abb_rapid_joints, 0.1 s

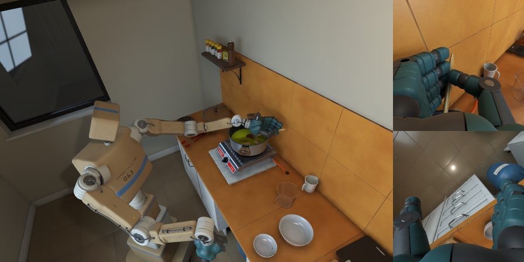R joints 56 16 62 19 -116 -81, 662 -241 162, 0 0 -100, 0 100 0, 156, tips 0 -96 181, 43 93 184, 14 93 184, -14 93 184, -43 93 184. L joints 45 45 49 -118 28 -123, 858 566 310, 97 4 -23, 1 -100 -10, 0, tips 0 -9 166, 43 -28 184, 14 -28 184, -14 -28 184, -43 -28 184. Torso joints 637. Camera 905 -618 1289, -37 69 -62, 92 36 -14
T_ROB_R: MoveAbsJ [56.2,16.2,62.0,18.5,-116.3,-80.6], vmax, fine, tool0;
T_ROB_R: g_MoveTo 156.4;
T_ROB_R: Set_thumb [0.0,-95.8,180.6];
T_ROB_R: Set_index [42.7,92.9,183.7];
T_ROB_R: Set_middle [14.2,92.9,183.7];
T_ROB_R: Set_ring [-14.2,92.9,183.7];
T_ROB_R: Set_little [-42.7,92.9,183.7];
T_ROB_L: MoveAbsJ [45.4,44.5,49.3,-117.5,28.0,-122.5], vmax, fine, tool0;
T_ROB_L: g_MoveTo 0.0;
T_ROB_L: Set_thumb [0.0,-9.5,165.7];
T_ROB_L: Set_index [42.7,-28.1,184.0];
T_ROB_L: Set_middle [14.2,-28.2,184.0];
T_ROB_L: Set_ring [-14.2,-28.2,184.1];
T_ROB_L: Set_little [-42.7,-28.1,184.0];
Set_torso [636.6];

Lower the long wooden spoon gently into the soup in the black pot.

T_ROB_L: MoveAbsJ [46.5,44.4,46.4,-112.0,27.0,-128.2], vmax, fine, tool0;
T_ROB_L: Set_thumb [0.0,-19.9,158.2];
T_ROB_L: Set_index [42.7,-21.2,182.0];
T_ROB_L: Set_middle [14.2,-21.2,182.0];
T_ROB_L: Set_ring [-14.2,-21.2,182.1];
T_ROB_L: Set_little [-42.7,-21.1,182.0];
